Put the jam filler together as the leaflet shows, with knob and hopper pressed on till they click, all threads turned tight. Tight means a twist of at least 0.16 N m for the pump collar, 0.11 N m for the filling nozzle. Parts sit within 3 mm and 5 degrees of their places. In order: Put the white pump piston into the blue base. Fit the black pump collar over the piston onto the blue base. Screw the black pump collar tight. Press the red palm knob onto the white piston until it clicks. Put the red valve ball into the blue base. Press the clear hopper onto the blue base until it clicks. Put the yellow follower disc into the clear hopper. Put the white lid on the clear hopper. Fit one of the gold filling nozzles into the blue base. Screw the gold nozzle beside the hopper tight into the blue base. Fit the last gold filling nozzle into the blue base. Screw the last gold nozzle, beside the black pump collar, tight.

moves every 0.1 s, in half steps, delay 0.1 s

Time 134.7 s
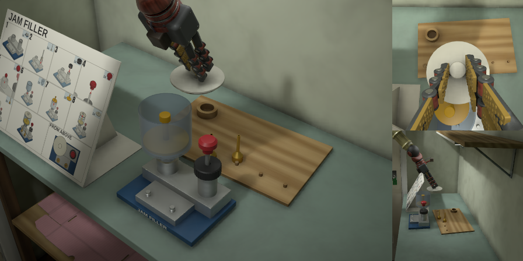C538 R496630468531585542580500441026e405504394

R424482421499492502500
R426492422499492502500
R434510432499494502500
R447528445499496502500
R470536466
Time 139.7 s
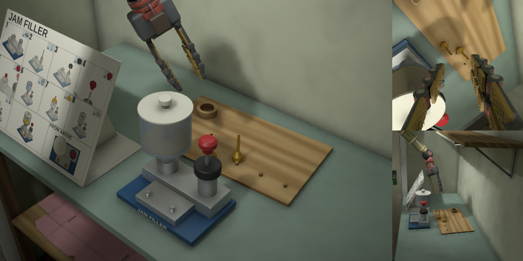C538 R496651487546588489579464550044e410524430

R515578497433456499500
R511580492441464510500
R511576488454476514500
R511556488477486510500
R508532489494494503500
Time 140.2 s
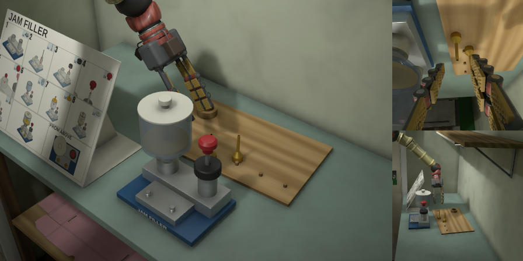C538 R499670486548580463562499578044e414548443

R501510489500498500500
R497500494
hold
hold
hold
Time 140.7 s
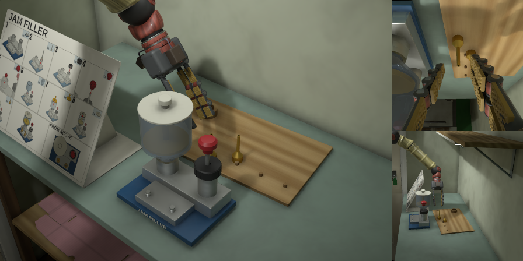C538 R500673485548580463561500579044e415553443

hold
R500494496
R500494496
hold
hold
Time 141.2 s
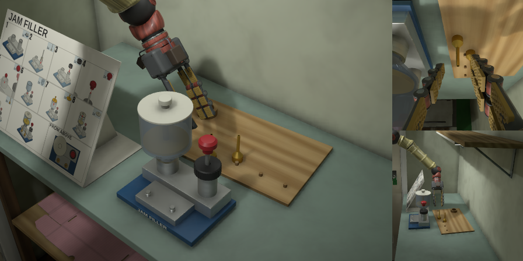C538 R500673485548580463561500579044e416553443

R503514495
R507532490
R515554485
R520562483
R523560478
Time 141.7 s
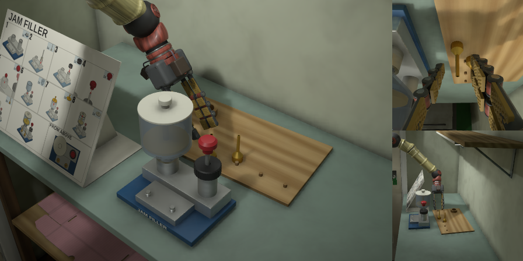C538 R502682484547580463561500579044e417559444

R524548476
R520532479
R515520485
R507508490
hold
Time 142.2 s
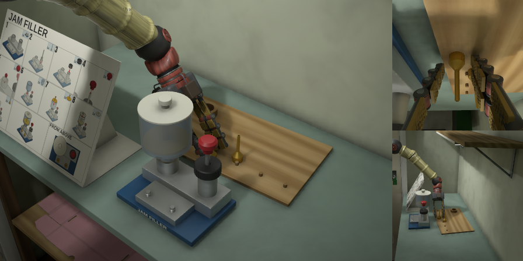C538 R508693479547580463561500579044e422570442

hold
R497496496500500500475
hold
R499496497
hold
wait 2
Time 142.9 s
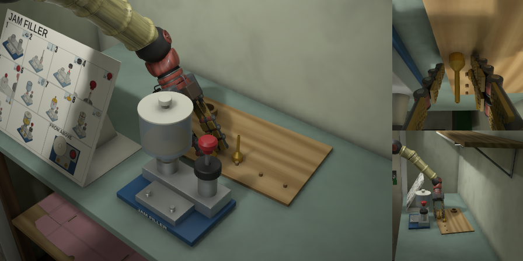C538 R508693479547580463561500579039e422570442

hold
hold
hold
hold
hold
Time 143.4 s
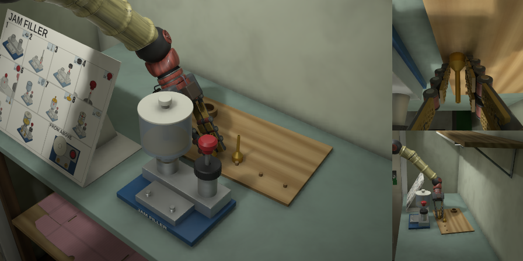C538 R508693479547580463561500579024e422570442

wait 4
R497494496
hold
hold
hold
R499480497
R501462498500498500500
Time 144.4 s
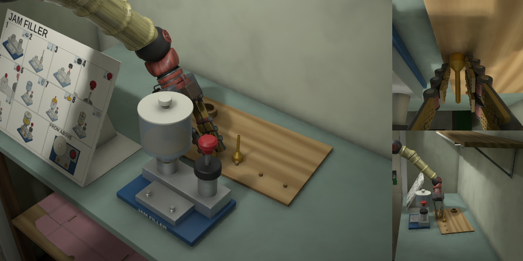C538 R508693479547580463561500579024e422569442

R505434503500492500500
R507414504500484500500
R511396501500474500500
R510392494500462500500
R508394481500452500500
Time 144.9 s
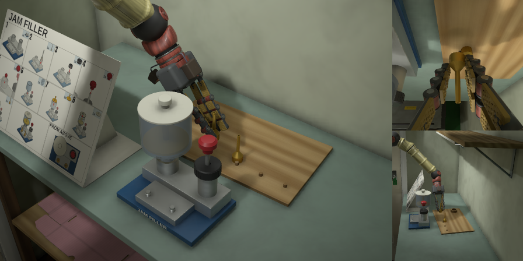C538 R510673481553580471548500588024e419546437

R504398471499446502500
R497410458499444502500
R491420448499440502500
R488428437499434502500
R485428426502426501500
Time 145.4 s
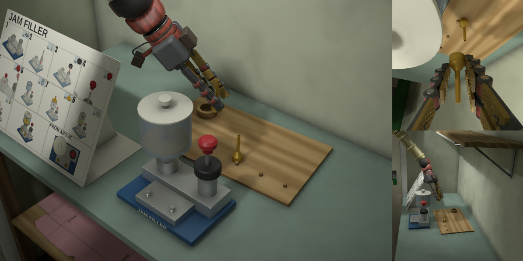C538 R510649471560580502496500600024e413515415

R479438419502422501500
R472450415499420502500
R464466418499420502500
R457480423499420502500
R449496430500420500500
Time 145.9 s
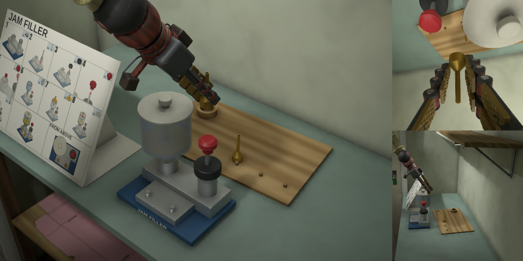C538 R502635451543580542430500571024e408503386

R442506438500420500500
R436524446501420503500
R433538456501418503500
R434556467499420502500
R436572480500422500500
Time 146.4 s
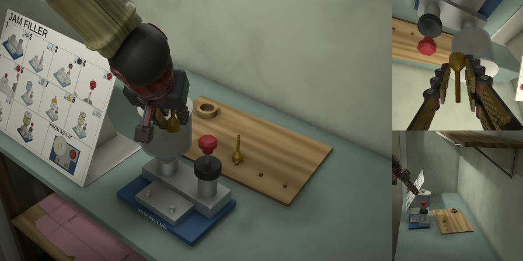C538 R485641436502580560400500505024e418508376

R442588490500424500500
R451596494500430500500
R462596500500438500500
R472596506501444498500
R486584513501458498500
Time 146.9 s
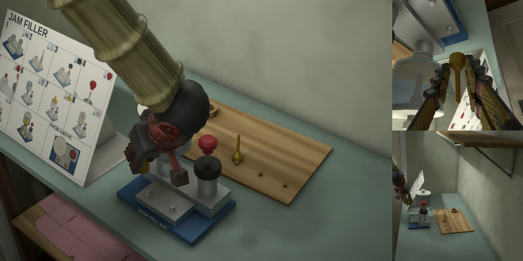C538 R473666434465580549418499443024e436530383

R500566521501474498500
R508542523501486498500
R510526519
R510512512
hold
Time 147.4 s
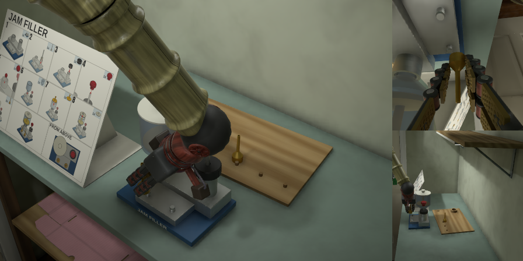C538 R473680439456579542430499428024e441542389

hold
hold
hold
R499496502
R498498504
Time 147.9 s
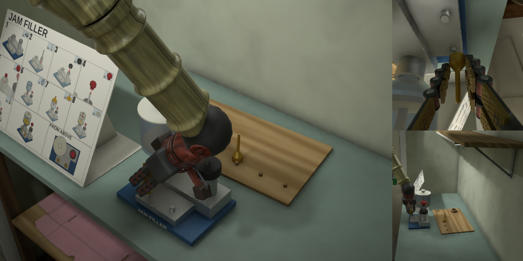C538 R474681439457579543430500429024e442542389

hold
hold
hold
R500498504
R501502507
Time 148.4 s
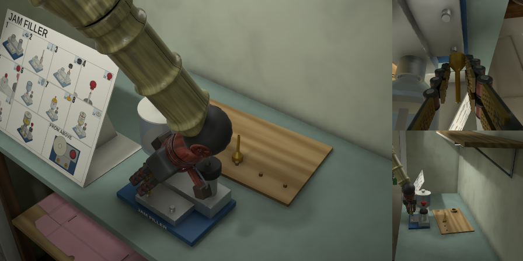C538 R474681440457579543430500429024e442543389

R501506507
R498508504
R497506501
R498506499
R498506499
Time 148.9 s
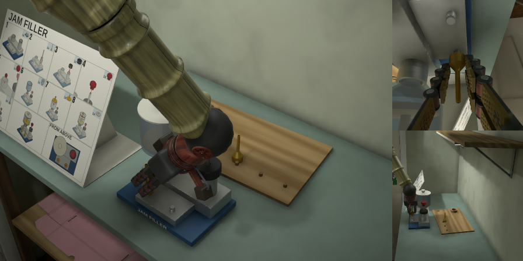C538 R475684441457579543430500429024e442545390

R498506499
R498504499
R498504499501504498500
R498500499501522498500
R496500498501546498500
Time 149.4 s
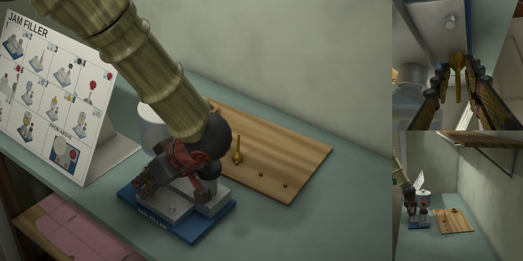C538 R474685441460579546425500434024e442545389

R496500500500568500500
R496500500499582502500
R493500501498586504500
R493500501495586504500
R493500501497580505500
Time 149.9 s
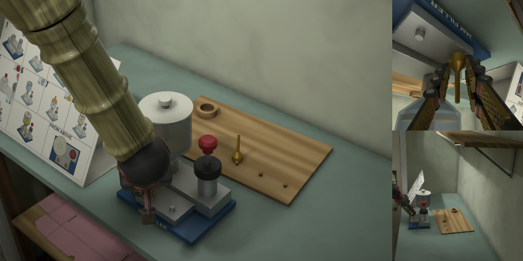C538 R474685441503579562400502501024e430535385

R493500501499574506500
R493500501499568506500
R493500501499562506500
R493502501500558504500
R494502499501552503500
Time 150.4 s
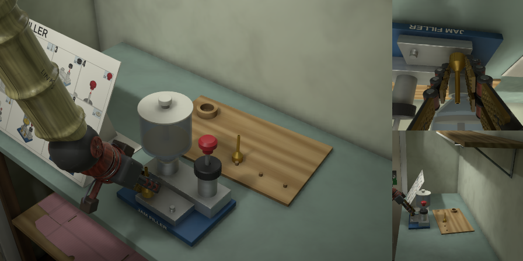C538 R474685442538579548420502560024e410534389

R494502499503542504500
R494502499502534505500
R493502501503532504500
R491500500503532504500
R491500500503532504500
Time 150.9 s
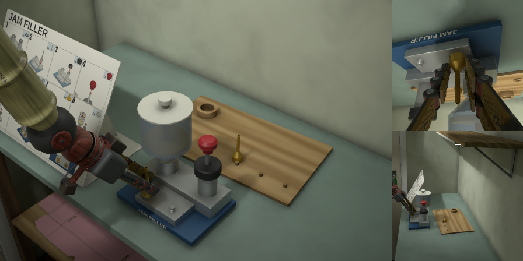C538 R474685442552579532446501584024e399537392

R492500503503536504500
R492500503504544502500
R492500503504548502500
R492500503504550502500
R494498503504552502500
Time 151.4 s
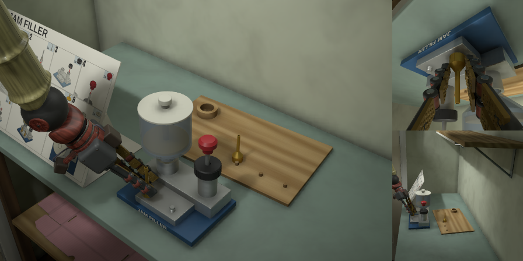C538 R474685442560580508485502599024e402533408

R494500503504548500517
R493500501504528500500
hold
hold
R497496501
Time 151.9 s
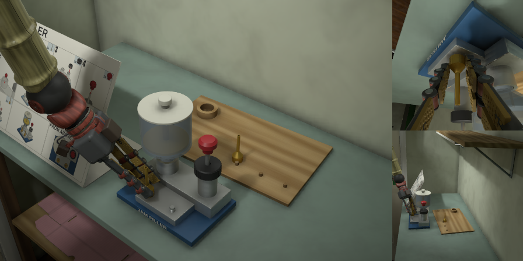C538 R472686443560580495508501600032e403534416

hold
hold
hold
R499496497500494500500
R498496495500474500500
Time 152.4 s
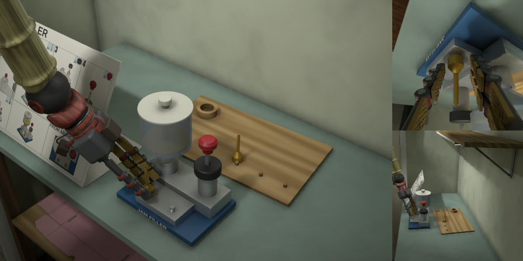C538 R473686443560580496506500600041e403533415

R498498495500456500500
R499498493502448501500
R498496495502448501500
R498498495500450500500
R500498496501450498500
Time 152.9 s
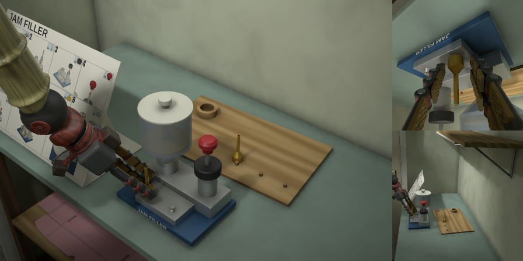C538 R473686442556580522462500593041e400535399

R502498496502452501500
R500496496500456500500
R501496494500458500500
R500498496500456500500
R501498498500448500500
